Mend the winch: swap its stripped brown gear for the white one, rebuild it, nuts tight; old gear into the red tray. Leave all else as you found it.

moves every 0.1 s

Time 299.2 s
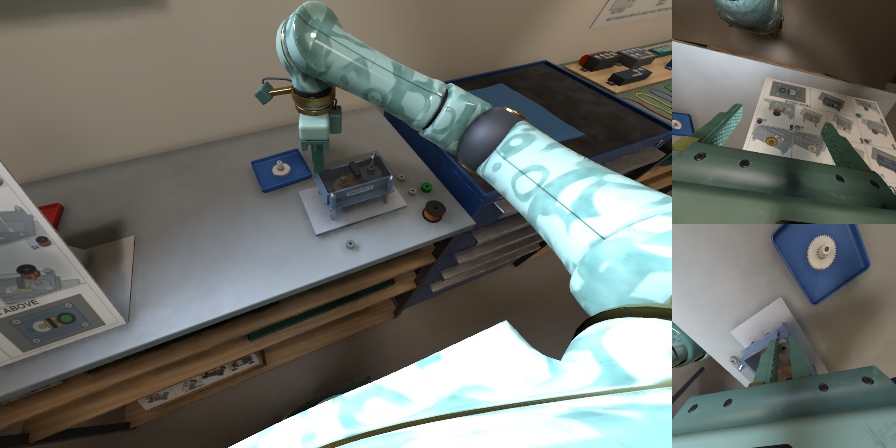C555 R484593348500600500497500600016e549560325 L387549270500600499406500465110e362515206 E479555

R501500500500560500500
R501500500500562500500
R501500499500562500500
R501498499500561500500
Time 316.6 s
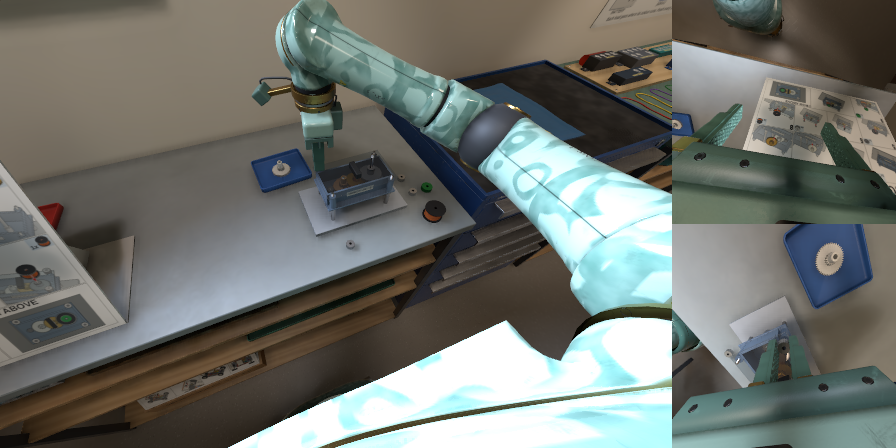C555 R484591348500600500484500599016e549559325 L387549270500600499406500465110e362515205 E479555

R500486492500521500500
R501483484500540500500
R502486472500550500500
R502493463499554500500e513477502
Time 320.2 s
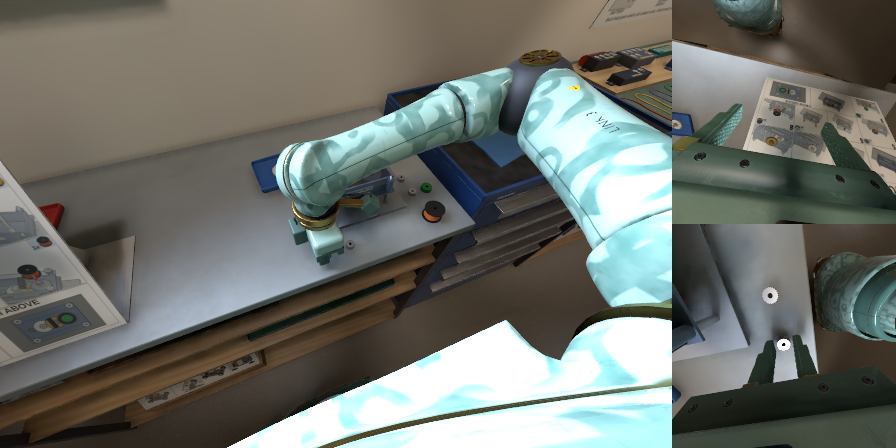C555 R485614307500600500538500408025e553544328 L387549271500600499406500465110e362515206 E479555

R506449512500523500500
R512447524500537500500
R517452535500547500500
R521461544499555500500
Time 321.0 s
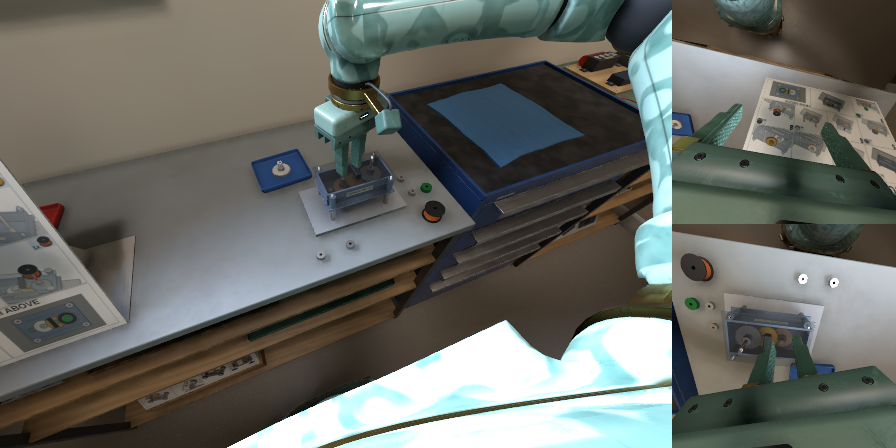C555 R500584339500600499420499440025e570519323 L387549271500600499406500465110e362515206 E479555

R510513521501528500500
R504510509501514499500
hold
hold
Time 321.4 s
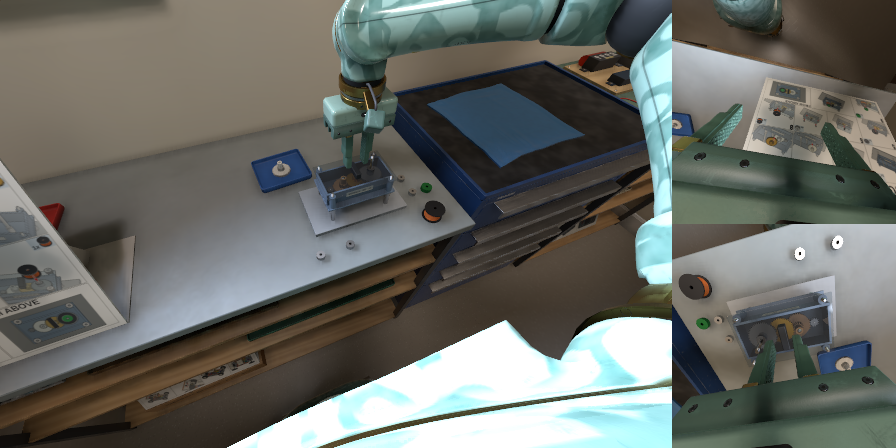C555 R502588344500600500407500463025e570520323 L387549271500600499406500465110e362515206 E479555

R500502499500500500500
R500511499
R500520499
R500515499
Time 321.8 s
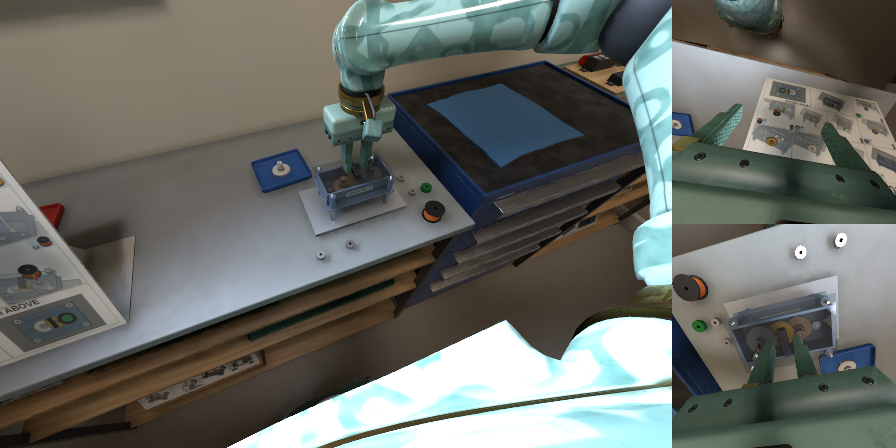C555 R502592344500600499407500463025e570522324 L387549271500600499406500465110e362515206 E479555

R500505499501500501500
hold
hold
R500500500500500500482
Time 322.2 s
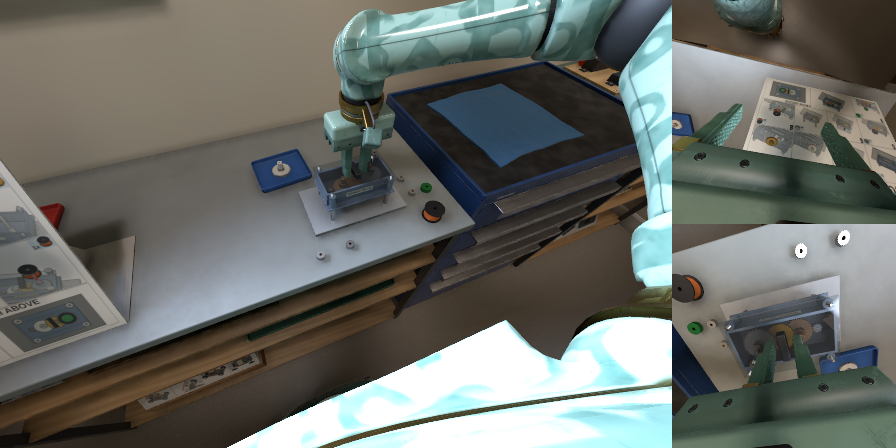C555 R502594344500600500407500463025e570523324 L387549271500600499406500465110e362515206 E479555

hold
hold
hold
R501495499
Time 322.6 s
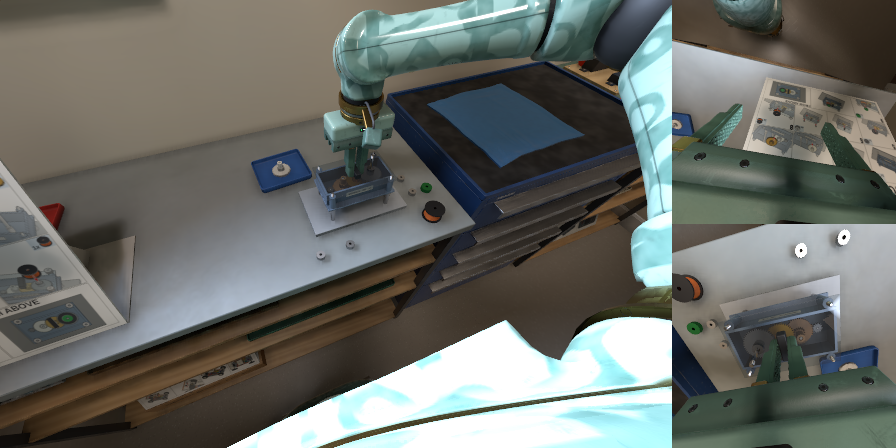C555 R502594344500600500407500463011e570523324 L387549271500600499406500465110e362515206 E479555

R501477500
R497459498
R480462488
R461477478
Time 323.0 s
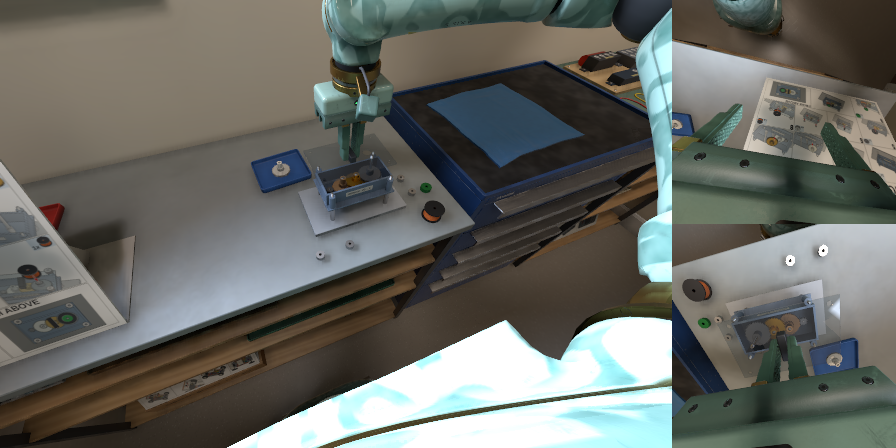C555 R499582342499600500407499463011e568516322 L387549271500600499406500465110e362515206 E479555

R449496472
R445509470
R446518470
R447522470500499501500
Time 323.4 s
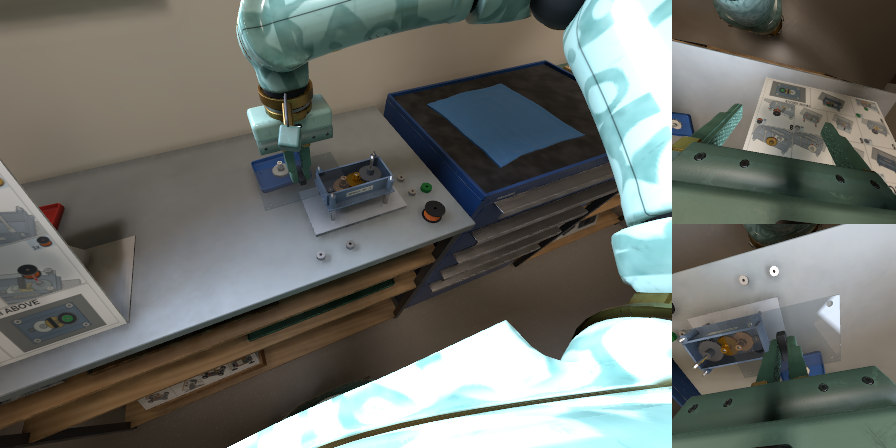C555 R474585329501600500407501463011e547514324 L387549271500600499406500465110e362515206 E479555

R448526471
R449529472
R452533473
R455537475
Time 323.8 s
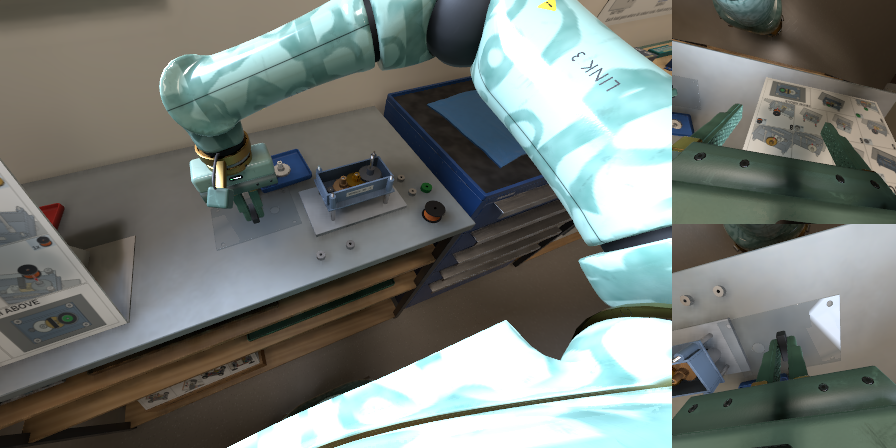C555 R455596318501600500407501462011e524521321 L387549271500600499406500465110e362515206 E479555

R463542479
R473543485
R486535492
R496524497
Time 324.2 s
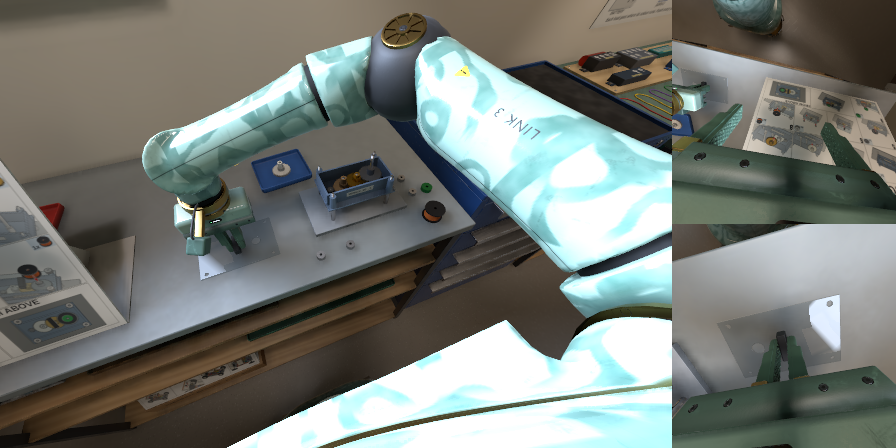C555 R443614311500600500407500462011e511533317 L387549271500600499406500465110e362515206 E479555

R500512500
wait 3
R500499500
hold
hold
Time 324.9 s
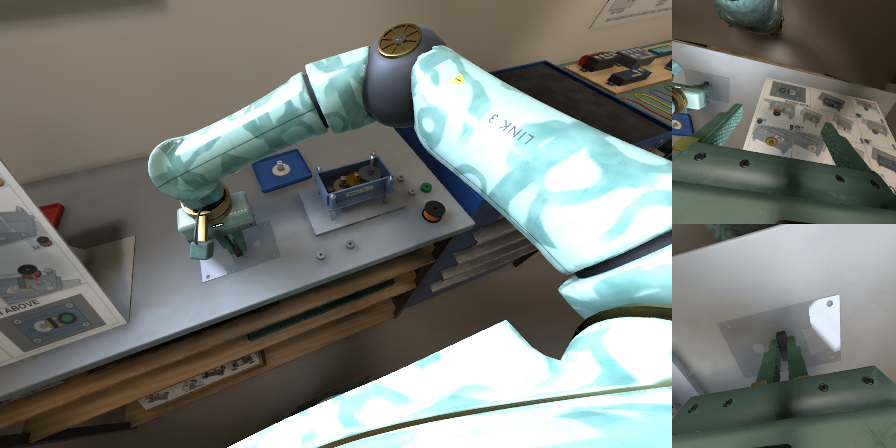C555 R443616311500600500407500462011e510535317 L387549271500600499406500465110e362515206 E479555

hold
R501500500500500500515
hold
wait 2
R500499499
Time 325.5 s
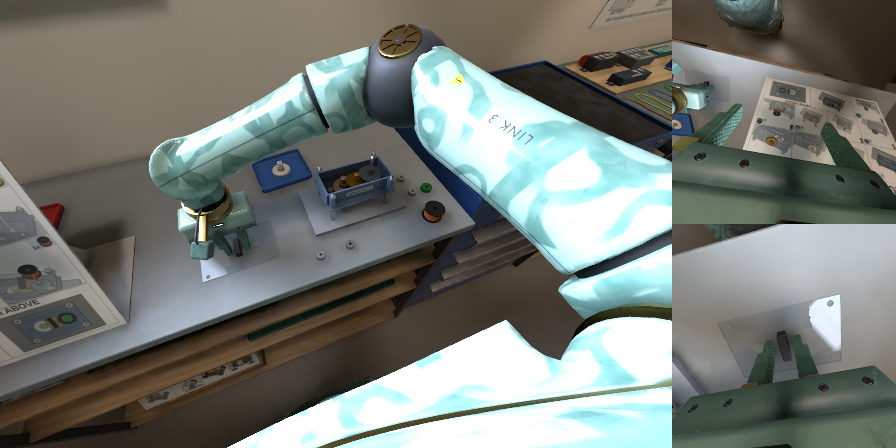C555 R443616312500600500407500462026e510535317 L387549271500600499406500465110e362515206 E479555

R500492499
R502483500500499500500
R515472508500494500500
R532465516500488500500
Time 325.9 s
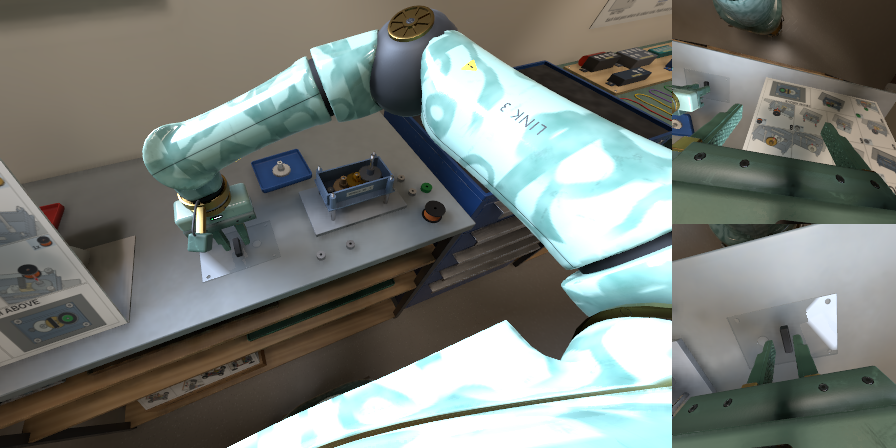C555 R445609313500600500409500459026e514531319 L387549271500600499406500465110e363515206 E479555

R545464523500478500500
R552467527500467499500
R555471528500458499500
R556473529500453499500
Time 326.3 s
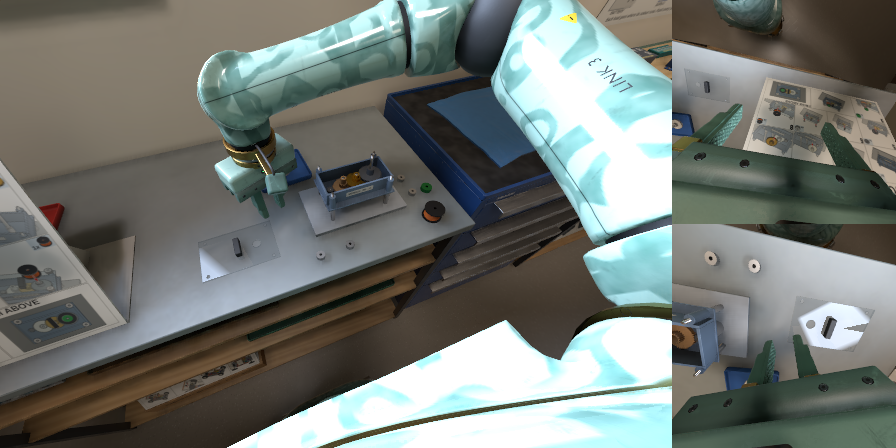C555 R466595324499600500436500423026e537525326 L387549271500600499406500465110e362515206 E479555

R557475529500450499500
R557477529500449499500
R558480530500452498500
R558483530500458498500
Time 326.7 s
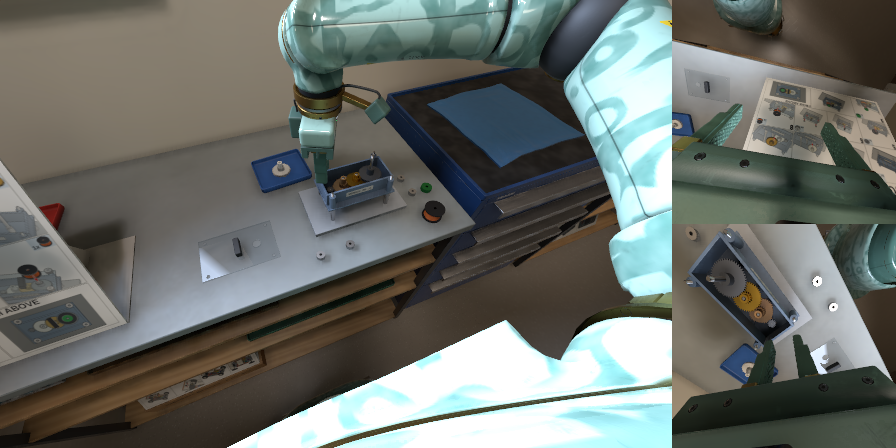C555 R489585336499600500503500400026e562528326 L387549271500600499406500465110e362515206 E479555

R557491530500468499500
R554501528500478499500
R537515519500488499500
R516525508
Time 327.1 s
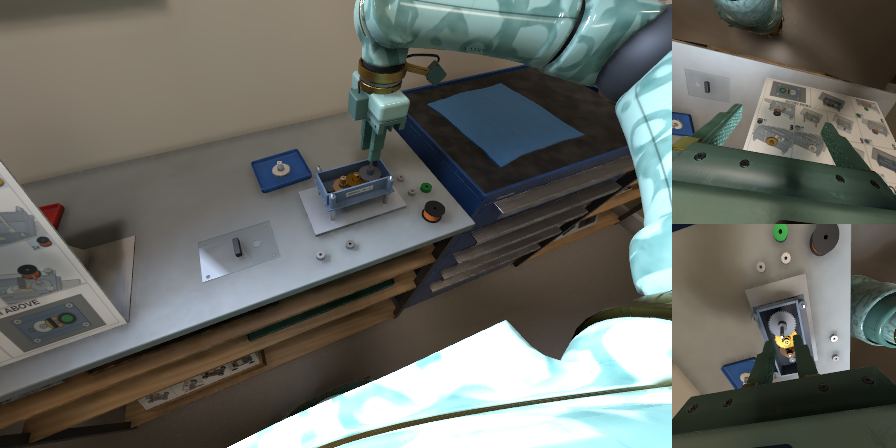C555 R510585347499600500537500407026e578533322 L387549271500600499406500465110e362515206 E479555

R503521501
R500509499
hold
hold
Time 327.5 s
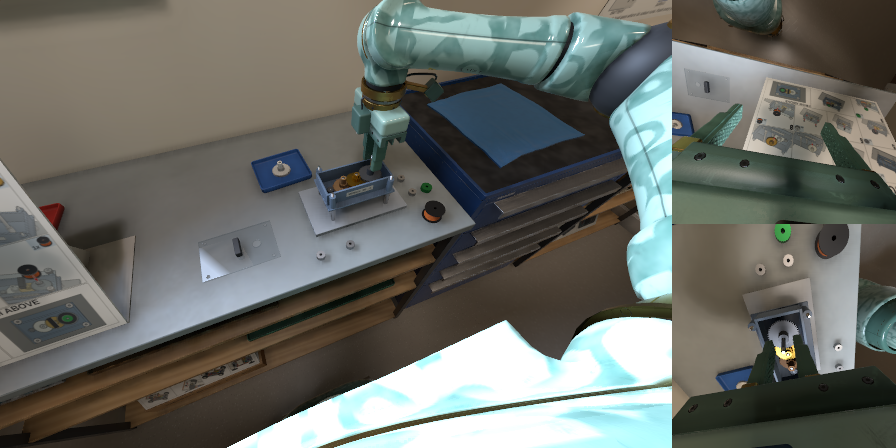C555 R511591348500600500537500407026e579536322 L387549271500600499406500465110e362515206 E479555

R500511500
R500521500
R500516500
hold
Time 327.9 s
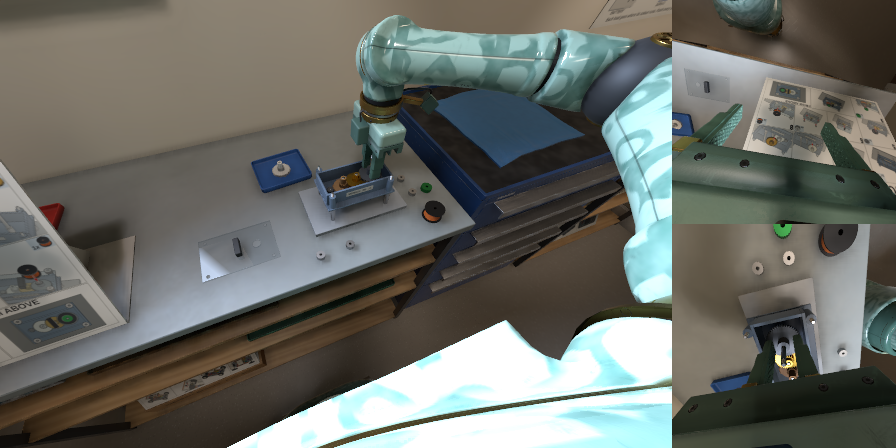C555 R511597348500600500537500407026e579539322 L387549271500600499406500465110e362515205 E479555

hold
R500500499501500500483
R501500500
R501500500500500500500
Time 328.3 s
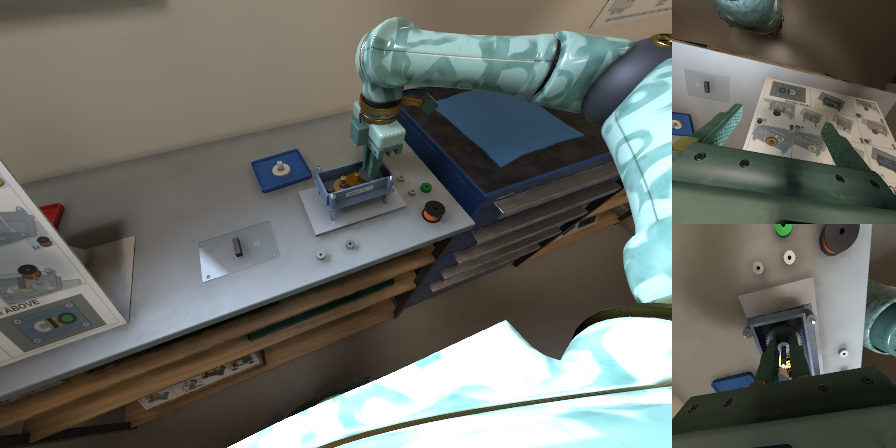C555 R511597348500600501537501407015e579539322 L387549271500600499406500465110e362515206 E479555

hold
R500498500
R500489500500500500494
R500478499
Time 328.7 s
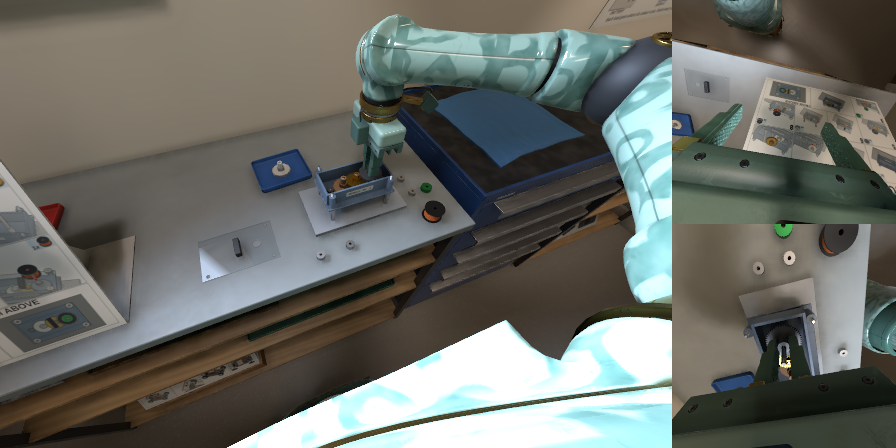C555 R511595348500600500537500407015e579538322 L387549271500600499406500465110e362515206 E479555

R501465499
R503460496500503500500
R515470482500519500500
R528487466499537500500
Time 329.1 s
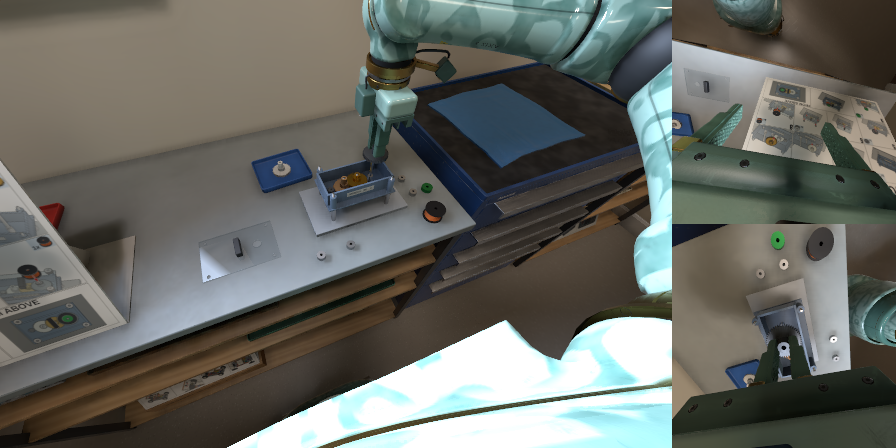C555 R513581345500600501526501404015e582530320 L387549270500600499406500465110e363515205 E479555

R533509461499550500500
R530530464499556500500
R523545471499558500500
R517552478499558500500
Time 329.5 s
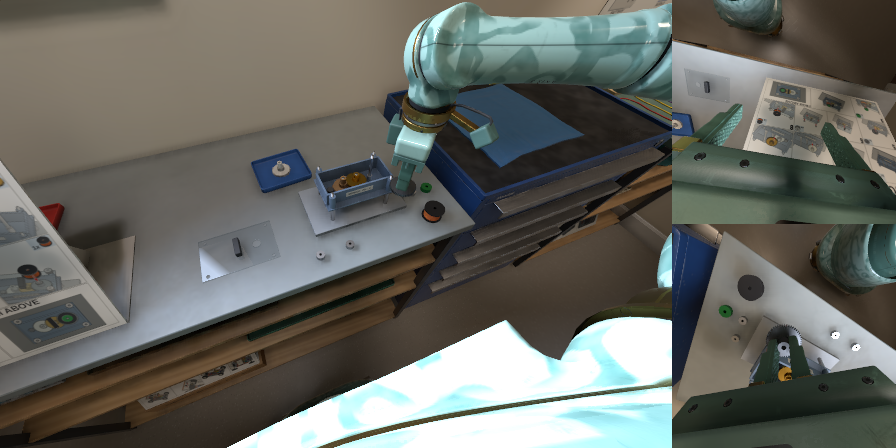C555 R525592330500600501450501413015e595531313 L387549271500600499406500465110e362515206 E479555

R511553486499554501500
R506549493500546501500
R503537497500527500500
R501523499500510500500
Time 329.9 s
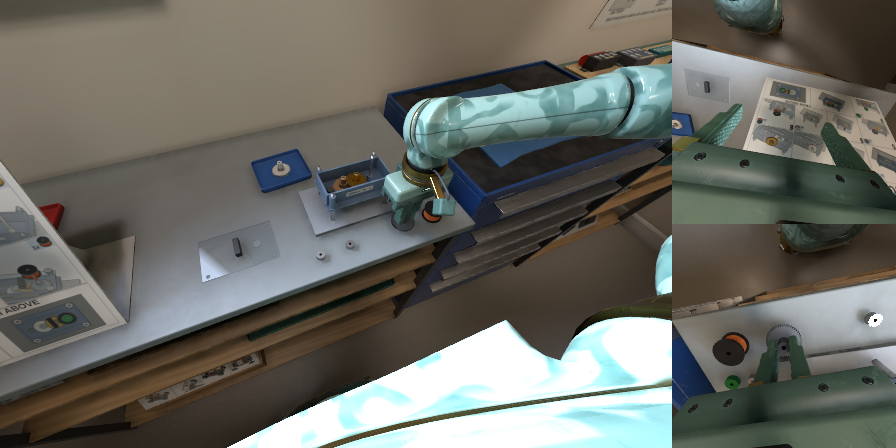C555 R528612327500600500408500460015e597539312 L387549271500600499406500465110e362515206 E479555

R500510500
R500503499
hold
hold
R500500500500500500500
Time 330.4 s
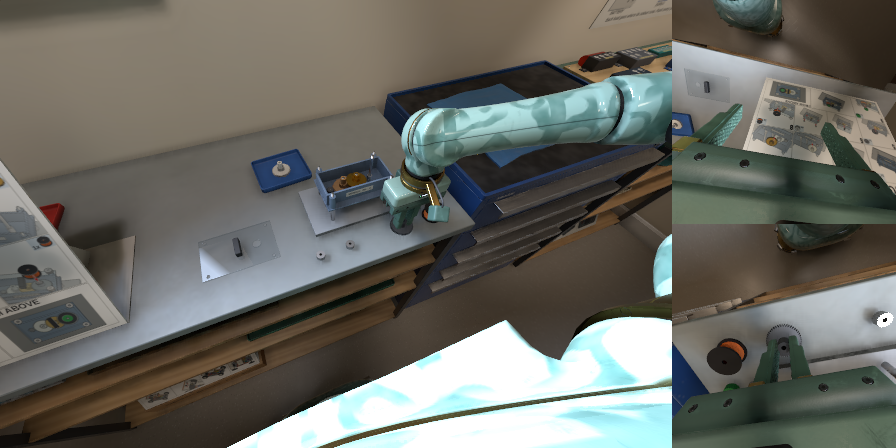C555 R528615327500600500407500462015e596540313 L387549271500600499406500465110e362515206 E479555

hold
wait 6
R500500500500500500511
hold
hold
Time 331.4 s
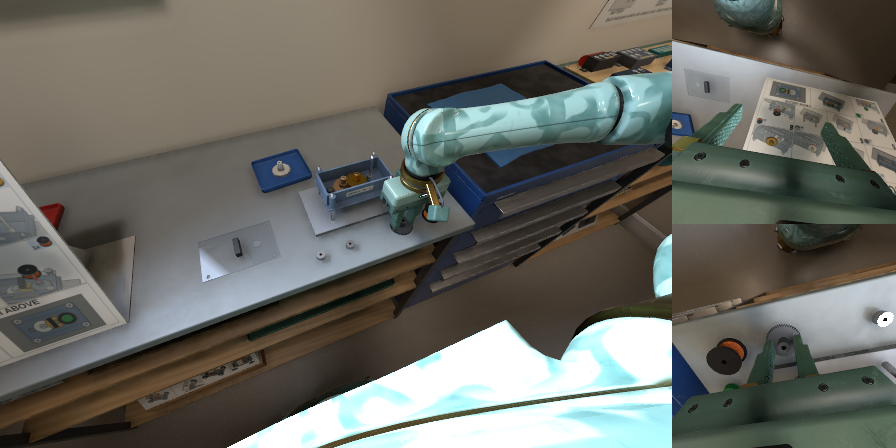C555 R528615327500600500407500462026e596540313 L387549271500600499406500465110e362515206 E479555

hold
R500497499
R500489499
R500479499
R500468499
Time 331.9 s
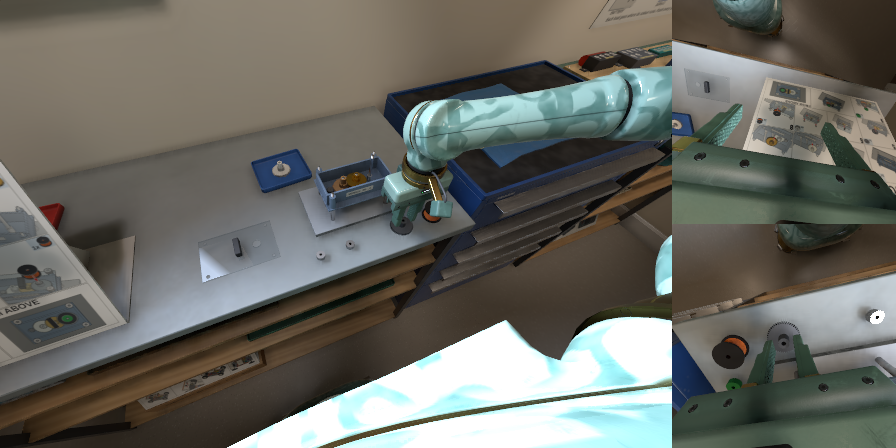C555 R528610327500600500407500462026e597538312 L387549271500600499406500465110e362515206 E479555

R498459501500495500500
R488453509500478500500
R476452517500461500500
R467456523500449499500
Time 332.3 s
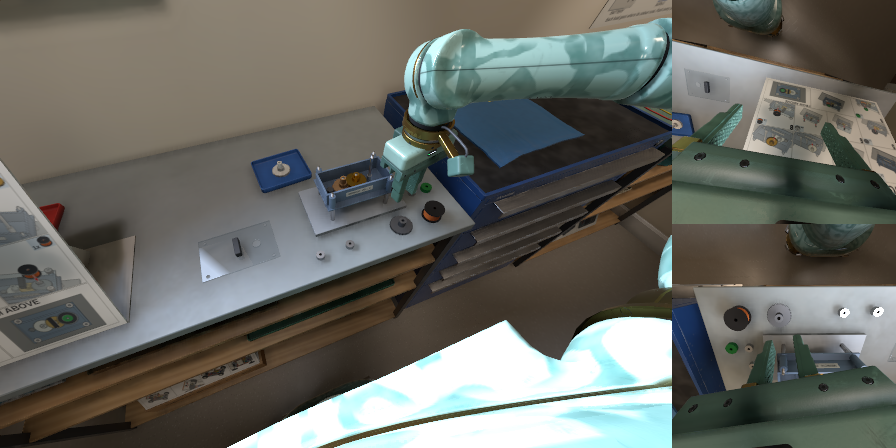C555 R523592330499600501423500436026e594531314 L387549271500600499406500465110e362515206 E479555

R462464527500444499500
R458481530500442499500
R460500529500442500500
R473520520500446500500
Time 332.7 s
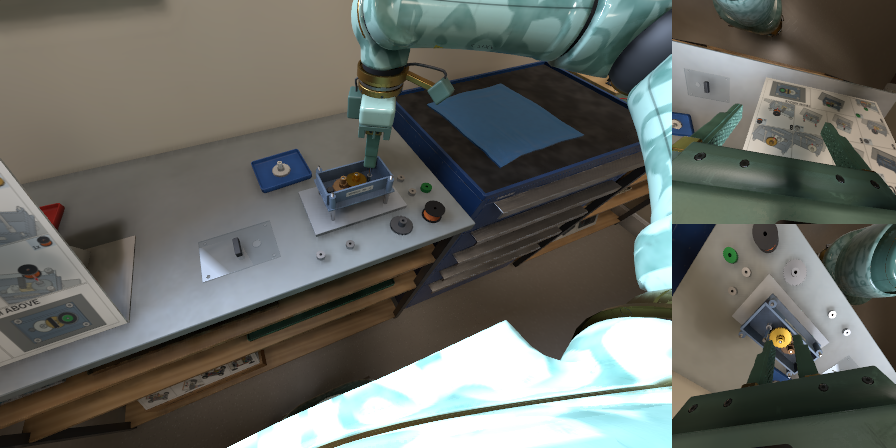C555 R507583342500600500496500400026e576530323 L387549271500600499406500465110e362515206 E479555

R488531509501456500500
R497525502501474501500
R499513500501491501500
hold
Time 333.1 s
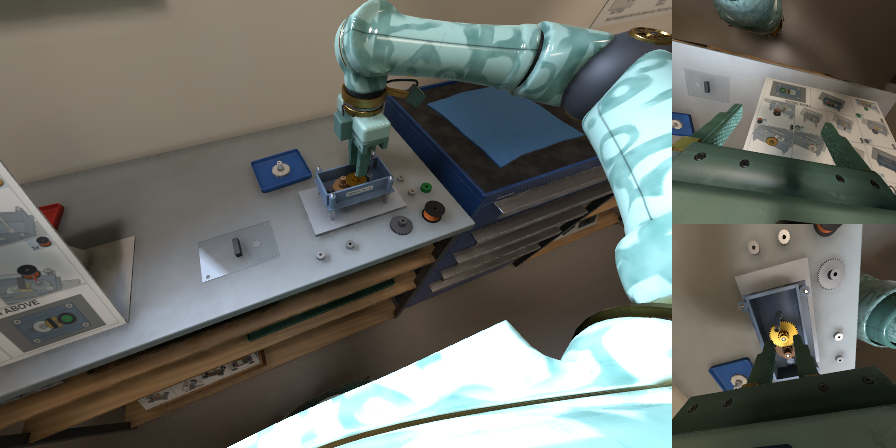C555 R503592345500600500537500407026e573539324 L387549271500600499406500465110e362515206 E479555

hold
hold
R501502500500500500496
R501509500
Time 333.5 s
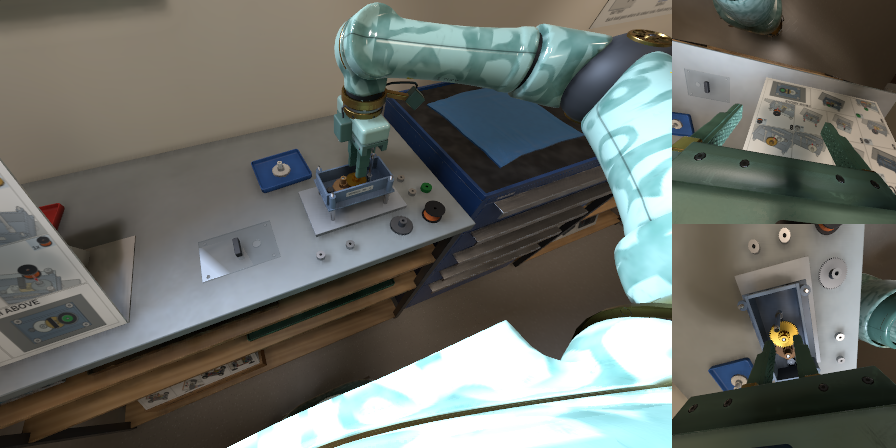C555 R503593345500600500537500407022e573539324 L387549271500600499406500465110e362515206 E479555

R501516500
R500512500
hold
hold
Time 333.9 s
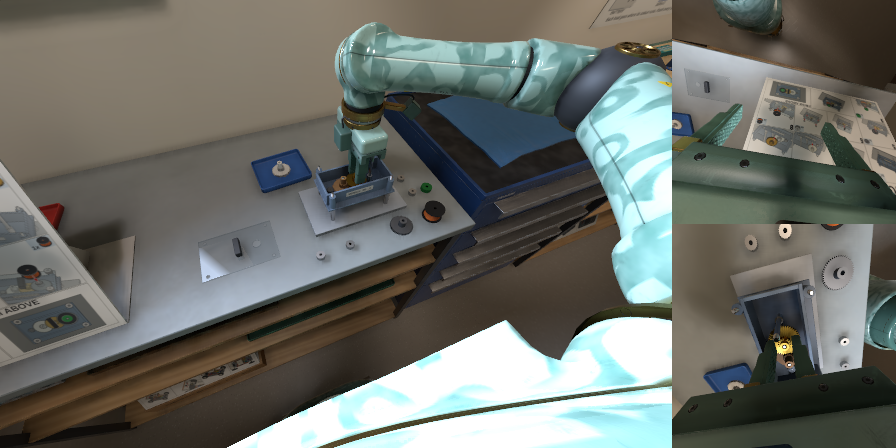C555 R503597345500600500537500407022e573542324 L387549271500600499406500465110e362515206 E479555

hold
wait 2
R501500499500500500485
hold
hold
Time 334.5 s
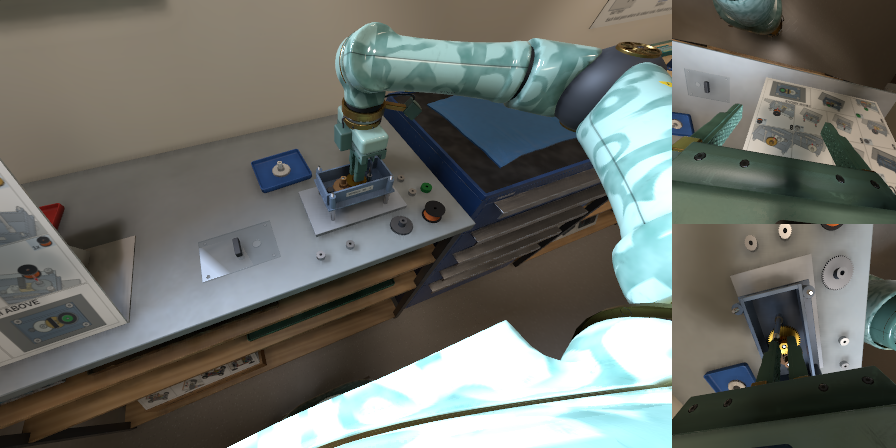C555 R504597345500600500537500407011e573542324 L387549271500600499406500465110e362515206 E479555

R500500500
R500493500
R500480500500500500496
R504472490
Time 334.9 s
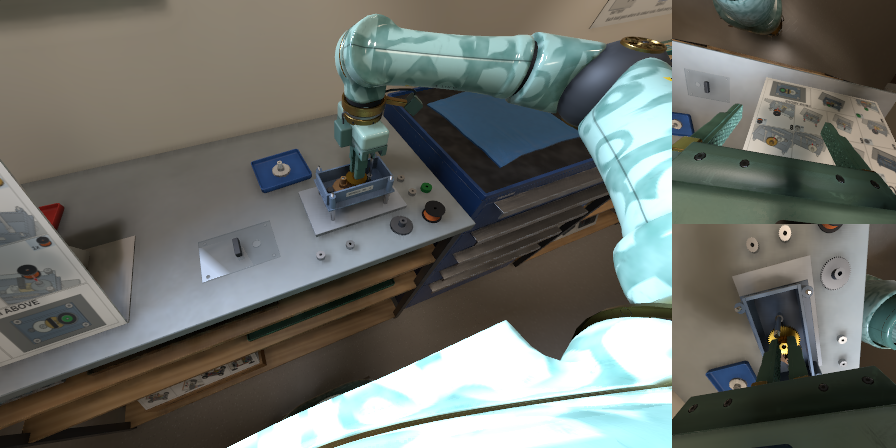C555 R504595345500600500537500407011e573540324 L387549271500600499406500465110e362515206 E479555

R511473472
R517485459
R519502454
R517521459
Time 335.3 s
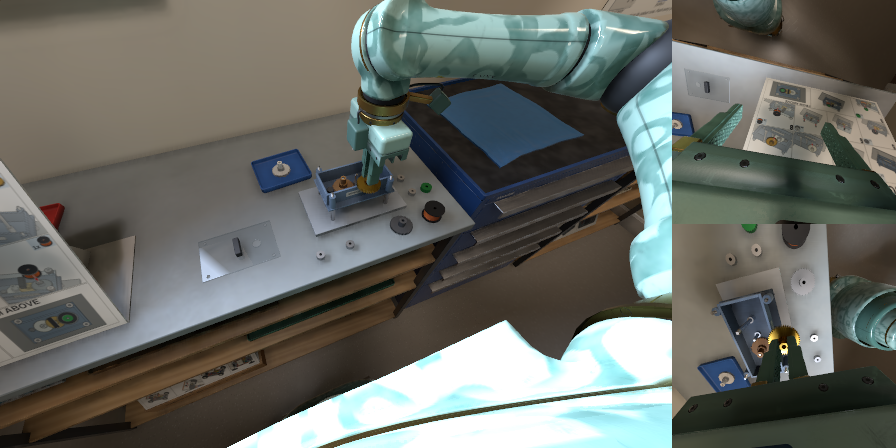C555 R509588330500600501537501407011e581535321 L387549271500600499406500465110e362515206 E479555

R513537469499499500500
R509546479
R505546489
R502539495
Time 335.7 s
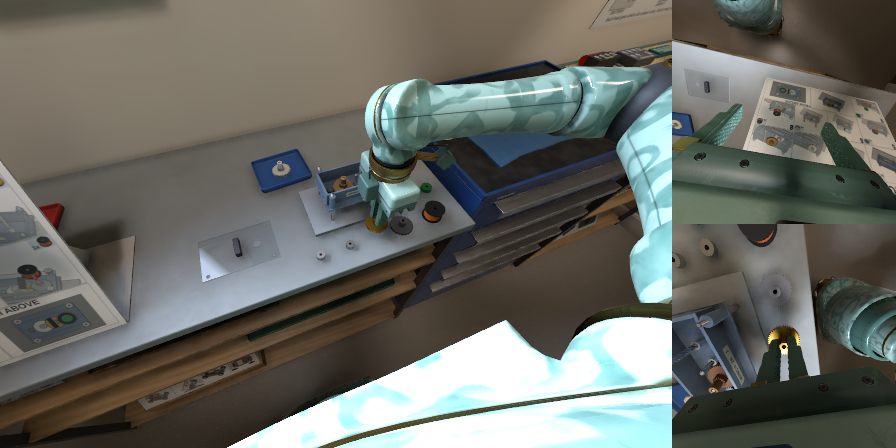C555 R513606321500600500538500407011e586545319 L387549271500600499406500465110e362515206 E479555

R500528498
R500515499
R500506499
hold
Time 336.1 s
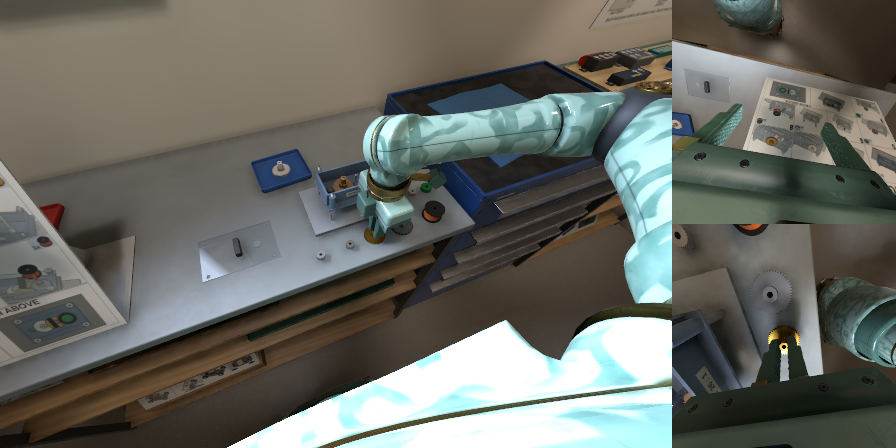C555 R513613321500600501538501407011e585550319 L387549271500600499406500465110e362515206 E479555

hold
R500500500
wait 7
R500499500500500500511
R500500500
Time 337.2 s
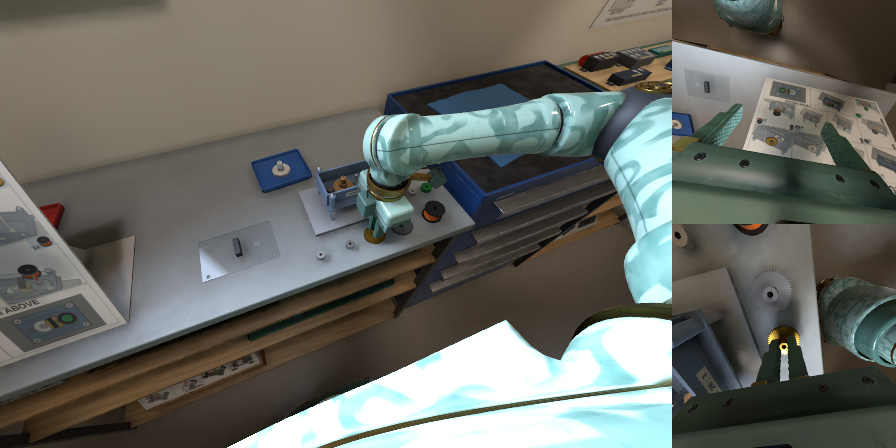C555 R513613321500600500538501407013e585549319 L387549271500600499406500465110e362515206 E479555

hold
hold
hold
R500495499
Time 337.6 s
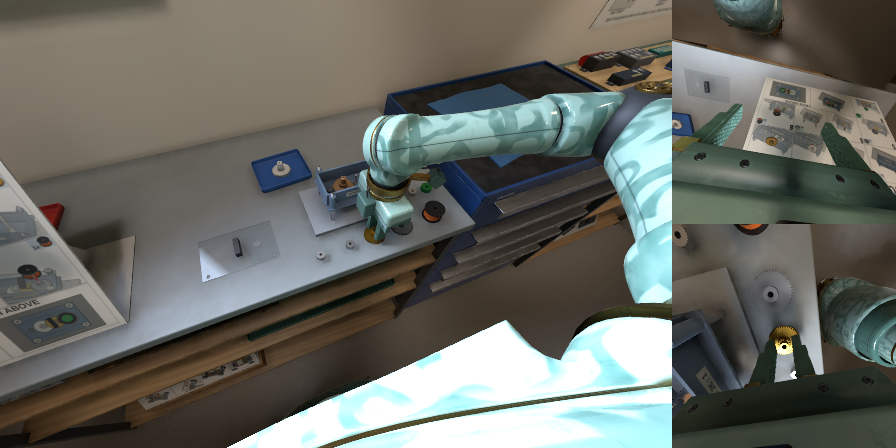C555 R513613321500600500538500407022e585550319 L387549271500600499406500465110e362515206 E479555

R501490499
R499476502
R496459505
R489451513
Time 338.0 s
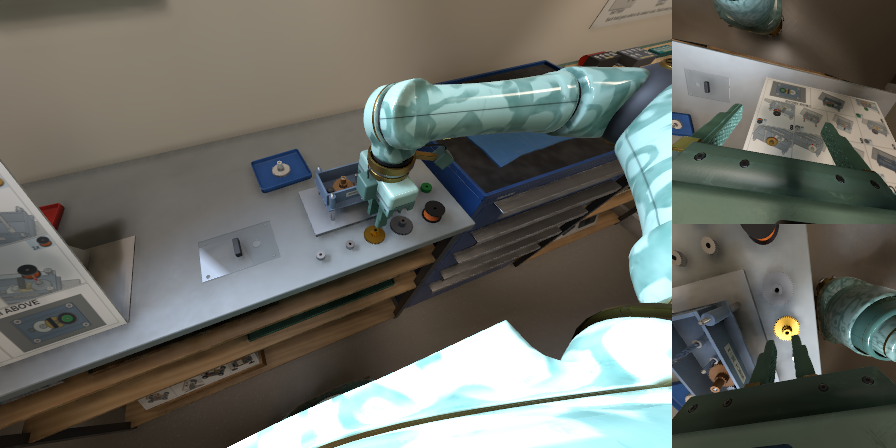C555 R512600322499600501538501407022e585544319 L387549271500600499406500465110e362515206 E479555

R480454524
R472467535
R468484541500501500500
R472500536
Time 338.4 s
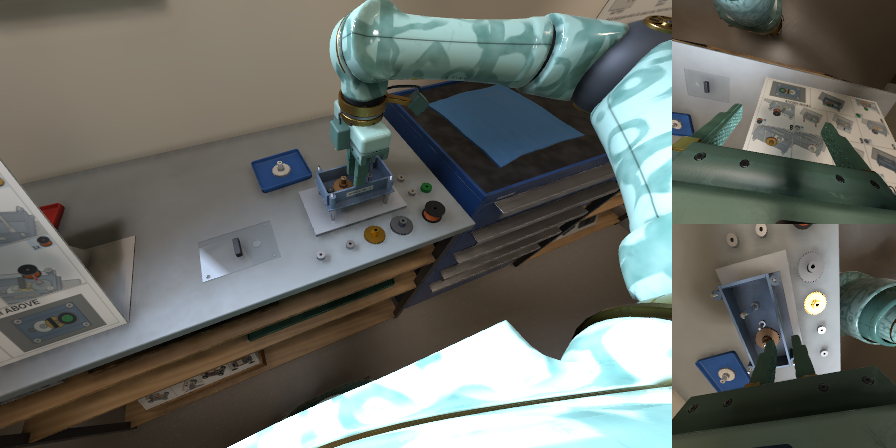C555 R500589337500600500537500407022e574536324 L387549271500600499406500465110e362515206 E479555

R481510524
R491511512501500500500
R497506504
hold
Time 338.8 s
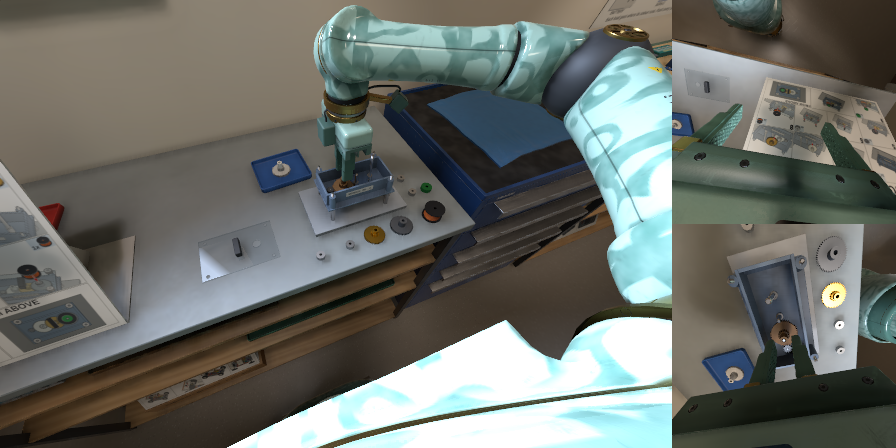C555 R497593342500600500537500407022e567538326 L387549271500600499406500465110e362515206 E479555

hold
R500502500
R500511500
R500519500
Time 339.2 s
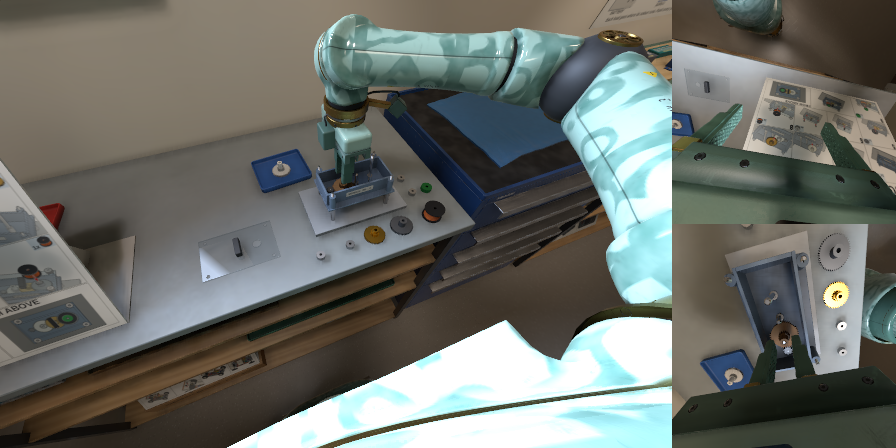C555 R497596342500600500537500407022e567540326 L387549271500600499406500465110e362515206 E479555

R500515499
hold
hold
R501499500
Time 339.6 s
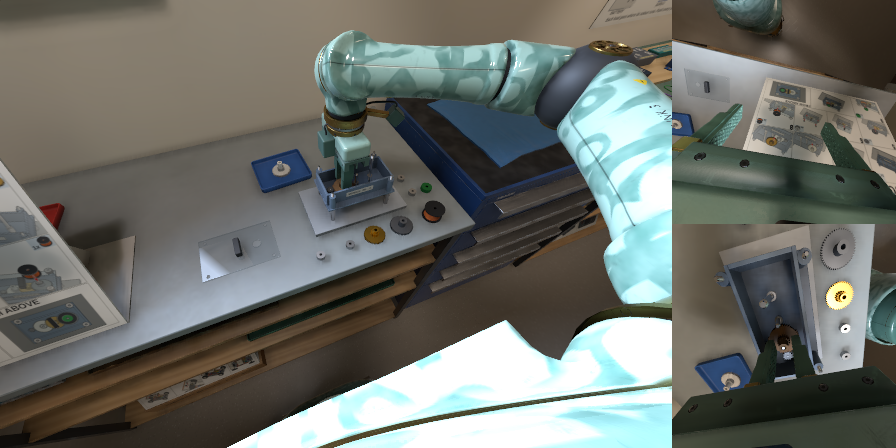C555 R496598342500600500537500407022e567542326 L387549271500600499406500465110e362515206 E479555

R501499500500500500485
hold
hold
hold
R500497500
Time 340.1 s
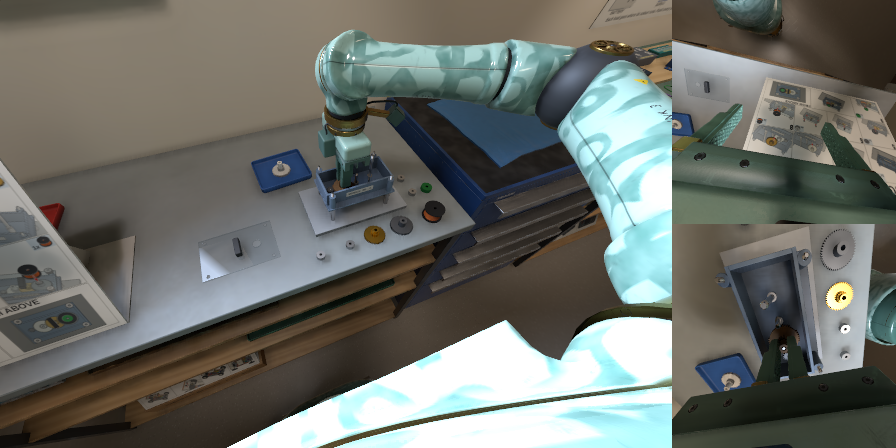C555 R497598342500600500537500407011e567542326 L387549271500600499406500465110e362515206 E479555

R500483500500500500496
R497469497
R483465487
R465470475
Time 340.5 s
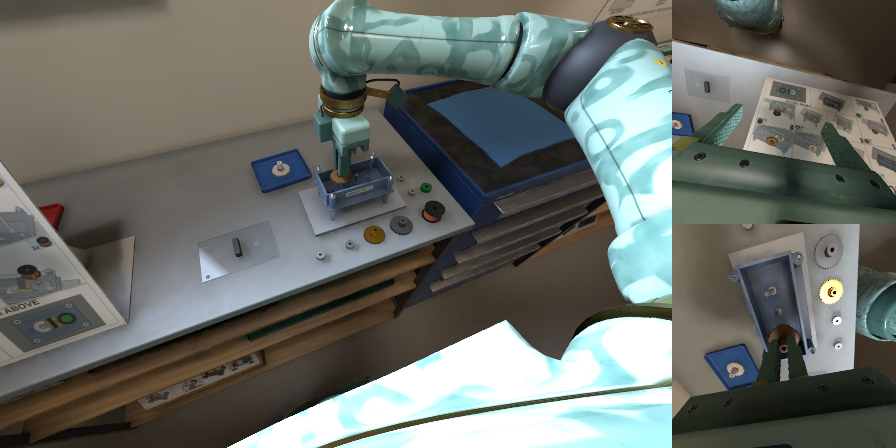C555 R493588340500600501537501407011e564535326 L387549271500600499406500465110e362515206 E479555

R455487468
R453507466
R459529470
R468544477500499501500
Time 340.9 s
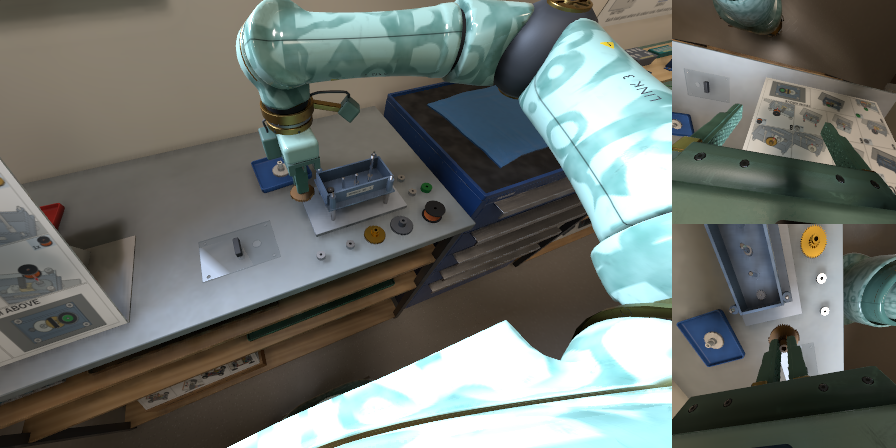C555 R475590327501600500537500407011e547534328 L387549271500600499406500465110e362515206 E479555

R481552486
R491552493
R497540497
R499526499
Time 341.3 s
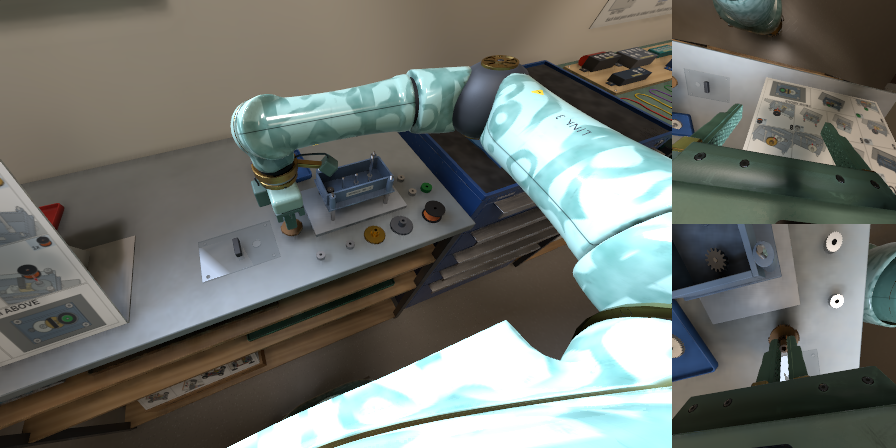C555 R469610323500600500538500407011e541547327 L387549271500600499406500465110e362515206 E479555

R501512500
hold
hold
hold
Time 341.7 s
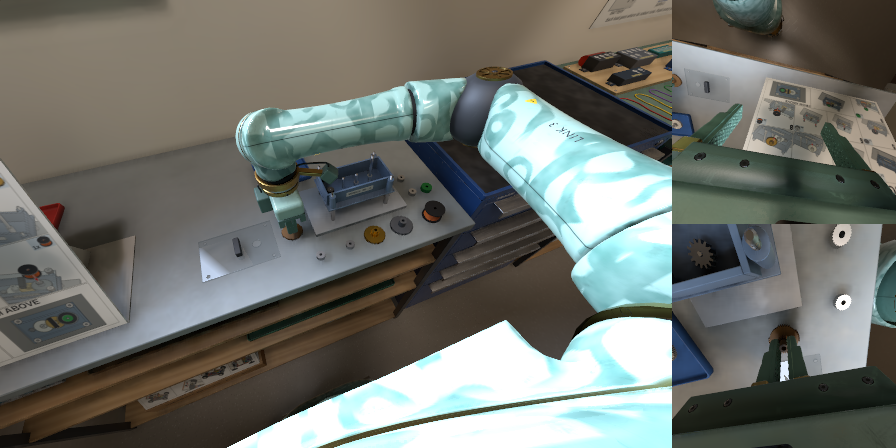C555 R469613323500600500538500407011e541549327 L387549271500600499406500465110e362515206 E479555

R501501500500500500511
hold
hold
R500500500
R500495500
